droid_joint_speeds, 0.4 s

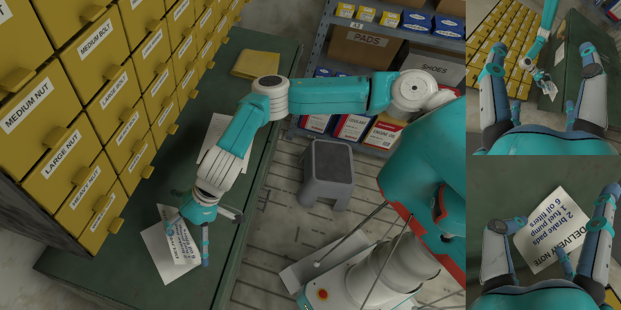R joints 64 51 -44 88 60 -86 42, 608 -287 870, 38 0 -92, 92 0 38, 66, tips 0 -40 123, 93 0 111, 0 39 123, -95 0 110. L joints 45 18 6 97 -72 93 -151, 446 106 1044, -20 -98 -7, -92 21 -32, 126, tips 0 73 123, 73 0 123, 0 -73 123, -73 0 123. Torso joints 348. Camera 666 -7 1545, -30 -50 -81, -89 45 4

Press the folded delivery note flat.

[0.01, 0.01, 0.01, 0.01, 0.01, -0.02, 0.00, 0.39, 0.000, -0.022, 0.006, -0.011, 0.000, 0.009, 0.000, 0.023, 0.005, 0.011, 0.000, 0.008, 0.00, 0.00, 0.00, 0.00, 0.00, 0.00, 0.00, 0.00, 0.000, 0.000, 0.000, 0.000, 0.000, 0.000, 0.000, 0.000, 0.000, 0.000, 0.000, 0.000, 0.000]
